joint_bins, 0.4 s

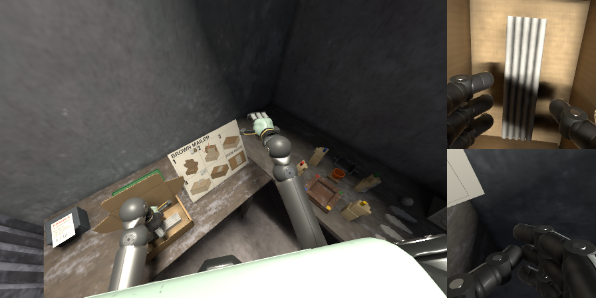R joints 2 11 -6 128 4 -54 9, 637 -237 384, 97 0 -25, 25 0 97, 0, tips 0 -8 145, 23 2 146, 0 6 148, -23 2 146. L joints -19 3 -4 126 11 -102 23, 356 231 84, 8 -2 -100, -87 -49 -6, 53, tips 0 36 144, 23 -35 146, 0 -35 146, -23 -35 146. Torso joints 920. Base. Camera 130 -13 794, 65 -11 -75, -17 -99 0

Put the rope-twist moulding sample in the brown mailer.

128 128 128 127 128 128 128 0 128 128 128 128 128 128 128 128 128 128 128 128 146 154 82 142 110 123 172 109 128 128 128 128 128 128 128 128 128 128 128 128 128 128 128 128
